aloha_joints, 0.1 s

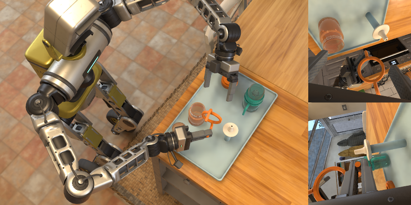R joints 88 38 -109 104 -34 -31 30, 575 -15 128, 76 64 -6, -1 -7 -100, 8. L joints 111 40 -100 78 -51 66 92, 548 115 208, 16 -60 -79, 81 -38 45, 110. Torso joints 403. Base. Camera 658 -483 1334, -23 37 -90, 89 45 -5
[1.933, 0.696, -1.753, 1.362, -0.887, 1.160, 1.601, 1.00, 1.530, 0.669, -1.900, 1.824, -0.592, -0.545, 0.516, 0.07, 0.403, 0.000, 0.000, 0.000]

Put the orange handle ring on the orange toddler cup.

[1.936, 0.650, -1.794, 1.310, -0.820, 1.145, 1.722, 1.00, 1.512, 0.662, -1.890, 1.849, -0.538, -0.610, 0.531, 0.00, 0.405, 0.000, 0.000, 0.000]
